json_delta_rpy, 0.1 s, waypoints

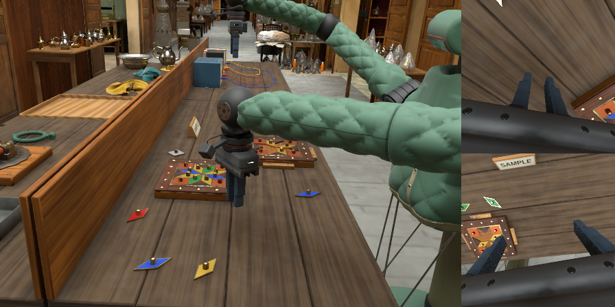R 686 -470 1131, 0 0 -100, 0 -100 0, 110. L 735 320 903, 0 0 -100, 44 -90 0, 22. Base. Camera 812 1147 1318, -7 -93 -35, -100 7 3

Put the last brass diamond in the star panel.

{"right": {"position": {"x": -0.1, "y": 0.5, "z": 0.4}, "rotation": {"roll": 0.0, "pitch": -0.1, "yaw": 0.0}}, "left": {"position": {"x": 39.6, "y": 89.0, "z": 0.0}, "rotation": {"roll": 0.3, "pitch": -0.2, "yaw": 17.8}}, "base": {"forward": 0.0, "left": -0.8, "turn_left": 0.0}}
